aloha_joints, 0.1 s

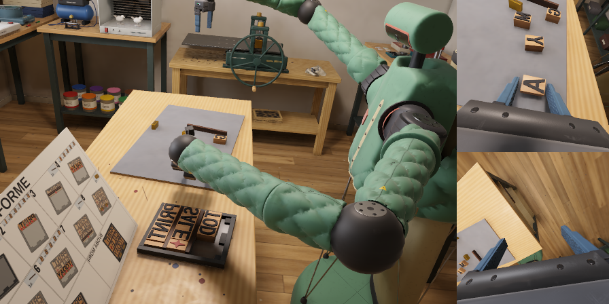R joints 123 52 -110 75 -72 101 -146, 857 -499 300, 0 0 -100, -22 -98 0, 110. L joints 102 71 -108 114 130 -55 -62, 676 291 28, 1 -71 -70, -100 -1 0, 55. Torso joints 525. Base. Camera 456 1272 652, 11 -87 -48, -98 -17 8
[1.773, 1.246, -1.878, 1.994, 2.264, -0.957, -1.086, 0.50, 2.151, 0.902, -1.919, 1.309, -1.264, 1.770, -2.542, 1.00, 0.525, 0.000, 0.000, 0.000]

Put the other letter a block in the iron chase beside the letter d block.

[1.792, 1.238, -1.883, 1.998, 2.233, -0.978, -1.047, 0.50, 2.151, 0.902, -1.919, 1.309, -1.264, 1.770, -2.542, 1.00, 0.525, 0.000, 0.000, 0.000]
